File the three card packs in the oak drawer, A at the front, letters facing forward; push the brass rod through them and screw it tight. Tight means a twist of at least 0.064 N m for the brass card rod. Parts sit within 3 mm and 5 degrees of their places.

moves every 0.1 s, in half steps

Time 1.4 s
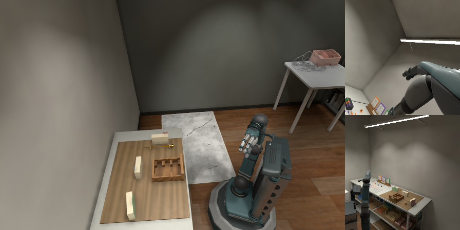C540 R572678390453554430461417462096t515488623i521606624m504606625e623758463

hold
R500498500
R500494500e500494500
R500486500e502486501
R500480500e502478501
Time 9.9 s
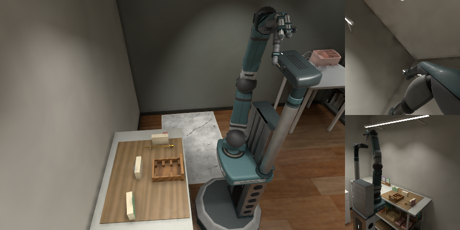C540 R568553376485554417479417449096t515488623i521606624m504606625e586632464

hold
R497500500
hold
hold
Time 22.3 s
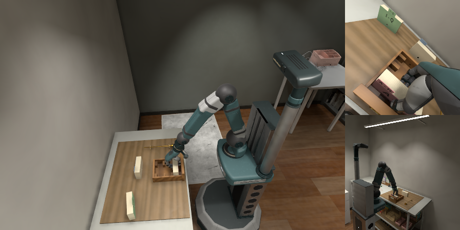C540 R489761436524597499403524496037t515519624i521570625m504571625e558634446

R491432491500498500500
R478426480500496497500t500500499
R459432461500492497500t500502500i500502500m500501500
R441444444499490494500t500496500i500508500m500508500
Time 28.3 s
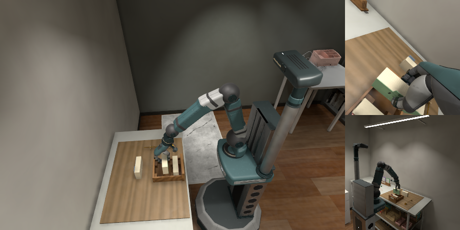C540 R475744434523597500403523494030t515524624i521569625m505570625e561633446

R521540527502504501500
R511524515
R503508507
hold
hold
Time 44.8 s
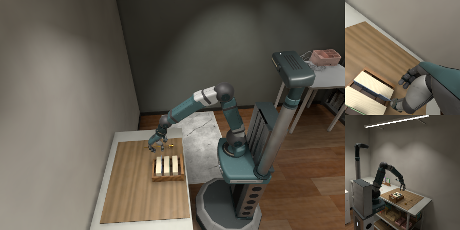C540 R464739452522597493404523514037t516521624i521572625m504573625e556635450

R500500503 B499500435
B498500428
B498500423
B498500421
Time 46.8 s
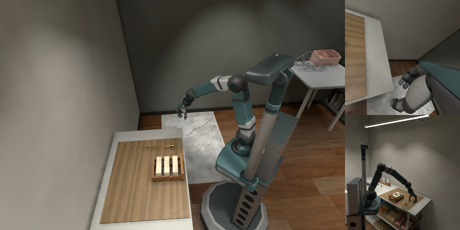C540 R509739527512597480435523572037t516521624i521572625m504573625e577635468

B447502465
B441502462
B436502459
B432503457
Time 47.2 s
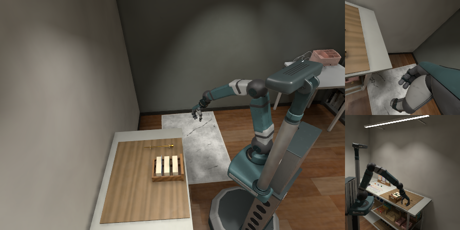C540 R537739519510597479443523579037t516521624i521572625m504573625e598635454

B430503454
R502500501 B428503454
B428503455
B429503455
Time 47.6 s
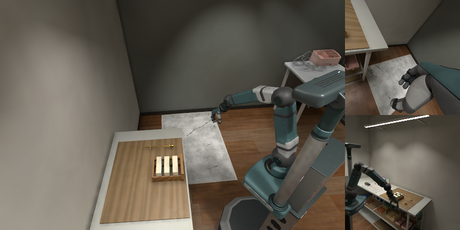C540 R570739506507597478455523586037t516521624i521572625m504573625e621635434

B433503457
B437503460
B442502463
B447502468
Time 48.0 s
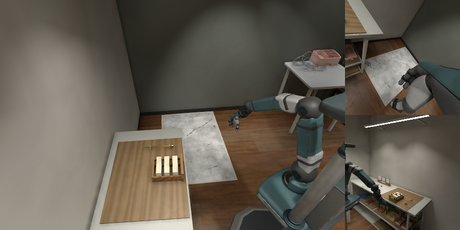C540 R597739491504597478465522591037t516521624i521572625m504573625e639635413

B455502471
R499502502 B463501476
B472501484
R497502500 B481501489
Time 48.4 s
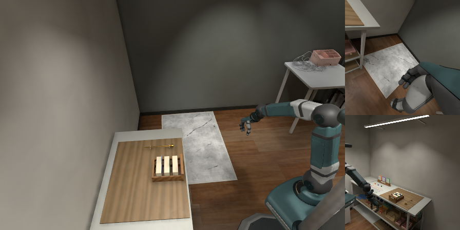C540 R611739482503597477471522593037t516521624i521572625m504573625e649635399

B490501494
hold
hold
hold
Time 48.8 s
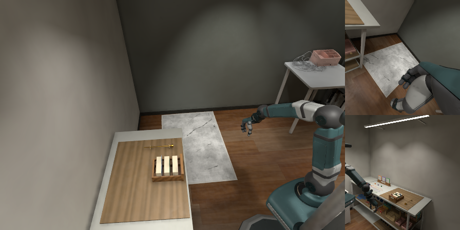C540 R611739481503597477471523593037t516521624i521572625m504573625e650635397

hold
hold
hold
R474508502505504506500t500496500i500504500m501504500 B500500500
R444516503511508515500
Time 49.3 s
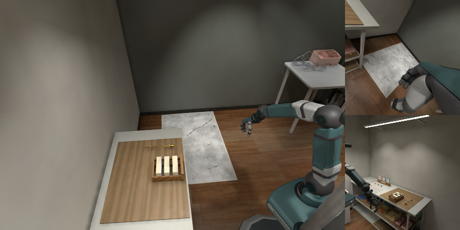C540 R610740481501598479472521594039t516520624i521573625m504574625e650635398

R421524506514512522500m500503500
R411526506513514526500
R408528506514514529500
R405528507514512532500
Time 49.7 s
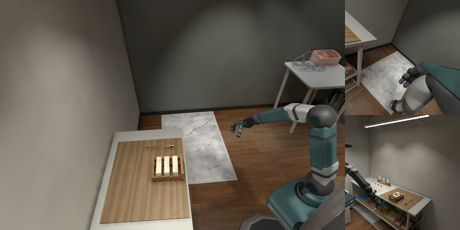C540 R592745483482598489478507597045t515517624i521576625m504577625e644637401

R403530506513512534500
R403532506511512537500
R406530505508512537500
R405530507507512539500
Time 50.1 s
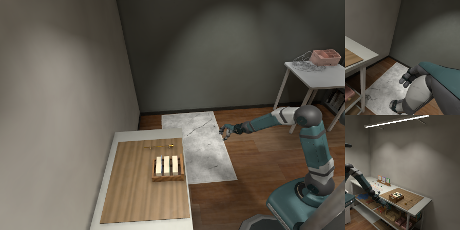C540 R571751485458591499487495599045t515517624i521576625m504577625e635642408

R405530507507510539500
R405532507504510539500
R405534507503508541500
R405534507500508542500
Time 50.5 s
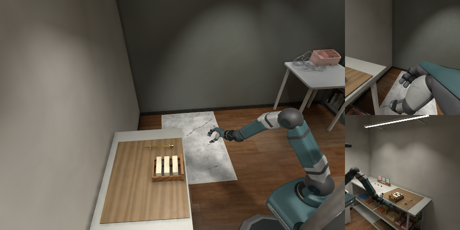C540 R550757487435576505496490599045t515517624i521576625m504577625e623652416

R405534510499506543500
R405534510497506542500
R405534510496504544500
R405534510496504544500
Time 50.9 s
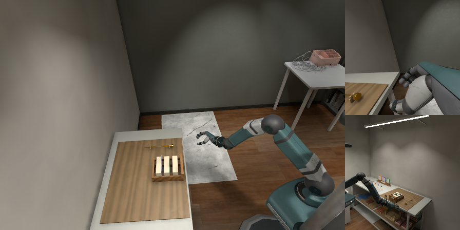C540 R529763489415553507503492600045t515517624i521576625m504577625e610667422

R404534511494502544500
R409534512494500544500
R421530508494500537500
R441524508495498528500
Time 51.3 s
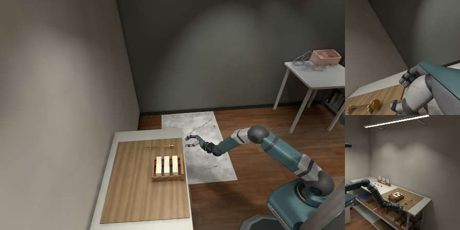C540 R510769490404526505505498600045t515517624i521576625m504577625e599687425

R468512504497500518500
R491504503
hold
hold
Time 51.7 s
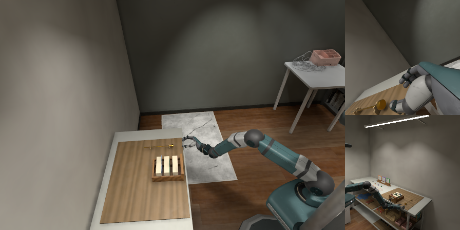C540 R506770491402519505504499600045t515517624i521576625m504577625e597693425

hold
hold
R467506494503496500500
R436512490504492501500
R426516487506492499500
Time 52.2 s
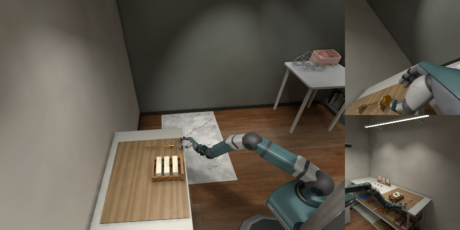C540 R497772489402519501501497600045t515517624i521576625m504577625e595698425

R434512490506492499500t500505500i500496500m500495500
R443510494504494501500
R453510497504496501500t500505500i500496500m500495500
R474506499503498500500t500504500i500496500m500495500
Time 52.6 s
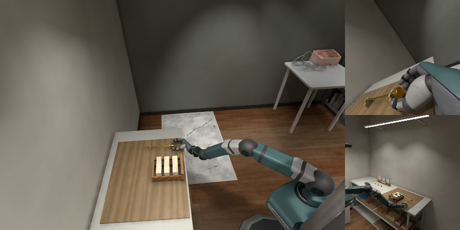C540 R486774488402519498497494600035t516522624i521572625m504571625e591708423

Rt499503500i500496500m500495500
R500498500t499503500i500496500m500495500
Rt500504500i500496500m500495500
Rt500504500i500496500m500495500
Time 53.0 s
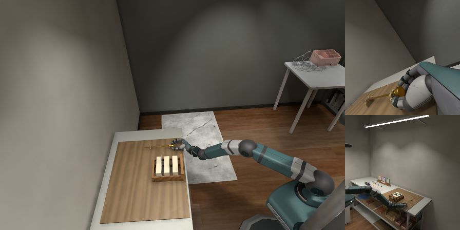C540 R485774488402519498497494600025t515526624i521567625m504565625e591710422

Rt500504500i500496500m500495500
Rt500499500i500496500m500495500
Rt500499500i500496500m500495500
Rt500504499i500499499m500499499
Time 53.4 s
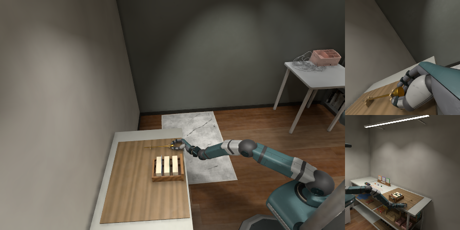C540 R485774488402519498497494600021t515525625i521563625m504559626e591709422

Rt501513497i500496499m500499499
Rt501518495i500493497m500498498
Rt501515496m500496498
Ri499491497m501495498
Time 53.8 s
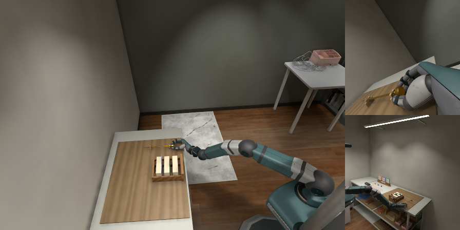C540 R485774488402519498497494600018t515529624i521563625m504560625e591709422

Ri499492498
R502496501
R504484501501500506500
R507470500501502513500
R516458499500502517500
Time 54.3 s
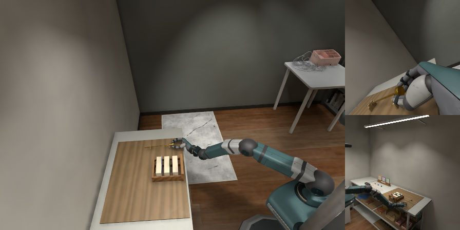C540 R486770488401513499498493600018t515529624i521563625m504560625e591708422

R527452497502502518500t502515496i500491497
R550460488501502516500
R573476480500504510500t502517495i500489497m500495498
R589490474500504507500t502519494i499488496m500494498
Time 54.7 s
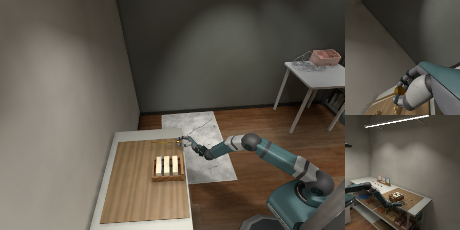C540 R499762486400504501501492600017t515530624i522563625m504560625e594698423

R595498471500506503500t502520494
R598502471500506500500i499487496m500493498
R597502470498506499500
R598504468499506502500
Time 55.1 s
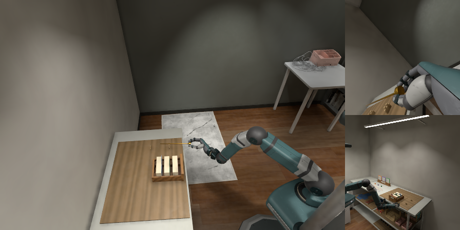C540 R519762480400504506505493600016t515530624i522563625m504560625e598687424

R598504468499506502500
R599504469499508502500
R598504468499508502500
R596504467500508500500
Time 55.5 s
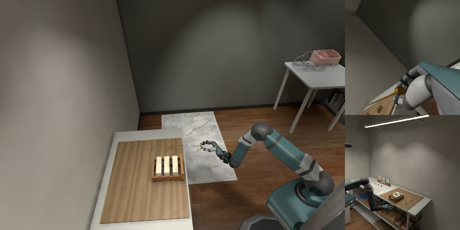C540 R540763474401503511511494599016t515530624i522563625m504560625e603681425

R594506463498508499500
R589510452
R580514438499502502500
R560518425499498502500
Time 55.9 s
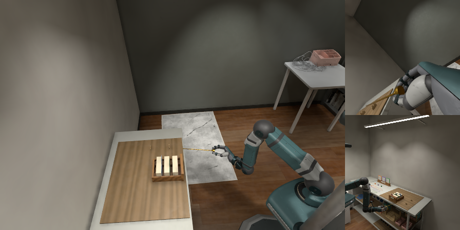C540 R559765463401504515514495599016t515530624i522563625m504560625e606679427

R541522414497492500500
R522528406497488500500
R509528404499484502500
R503526415499484502500
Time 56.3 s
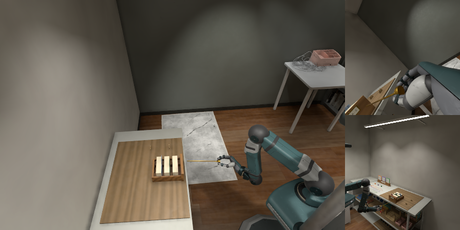C540 R563770444400504506506496600016t515530624i522563625m504560625e600685425

R501520435497488500500
R499510463497492500500
R499504484
hold
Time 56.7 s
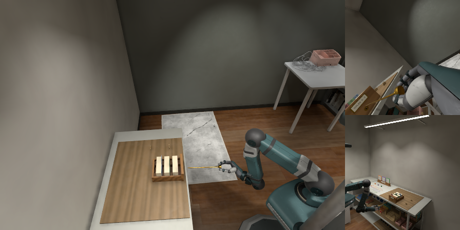C540 R563772437400504502502498600016t515530624i522563625m504560625e596689422

hold
R488502504507498500500i499486495
R475504507514498498500
R472506509517498497500
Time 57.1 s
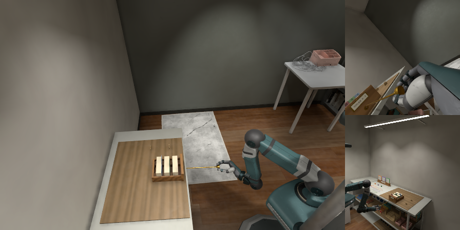C540 R560773438400505501501491600016t515530624i522563625m504560625e596690422

R475506507515498496500
R485502504
R493500503503500500500
hold
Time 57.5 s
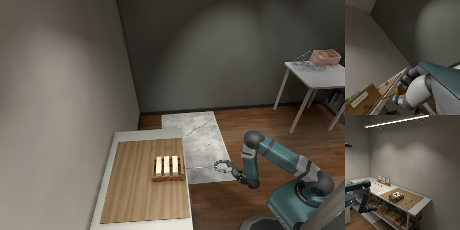C540 R557774439400506501500486599016t515530624i522563625m504560625e595691421

hold
hold
R497500500506500499500
R494500501510500500500
R486500502517500500500
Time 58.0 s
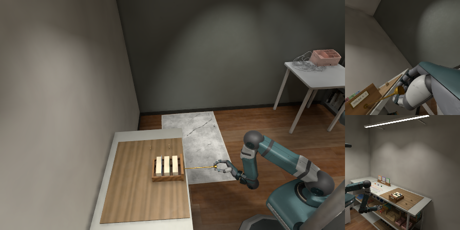C540 R556774439400506501500481598016t515530624i522563625m504560625e595692422

R480500501522500500500
R486500500516500501500
hold
hold
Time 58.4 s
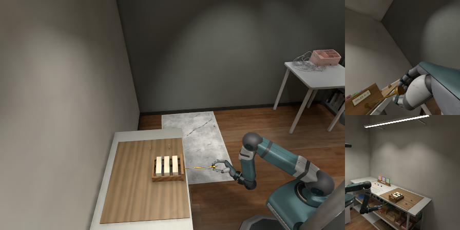C540 R554774439400506501500472596016t515530624i522563625m504560625e593695421

R479500495507498500500
R457500492513494502500
R447500495518494503500
R448500498518496503500
